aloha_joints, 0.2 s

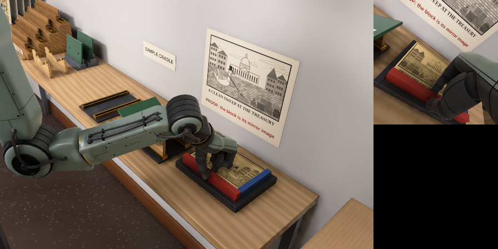R joints 69 3 110 21 -83 -34, 332 -407 51, -1 0 -100, 85 -52 -1, 3, tips 20 40 148, 21 70 150, 9 54 76, -14 52 68. Torso joints 612. Base. Camera -346 -540 646, 80 25 -55, 32 -95 5
[1.204, 0.048, 1.928, 0.373, -1.452, -0.597, 0.03, 0.020, 0.040, 0.148, 0.021, 0.070, 0.150, 0.009, 0.054, 0.076, -0.014, 0.052, 0.068, 0.612, 0.000, 0.000, 0.000]

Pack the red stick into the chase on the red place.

[1.204, 0.048, 1.928, 0.372, -1.451, -0.596, 0.04, 0.019, 0.039, 0.148, 0.021, 0.071, 0.150, 0.009, 0.054, 0.076, -0.014, 0.052, 0.068, 0.612, 0.000, 0.000, 0.000]
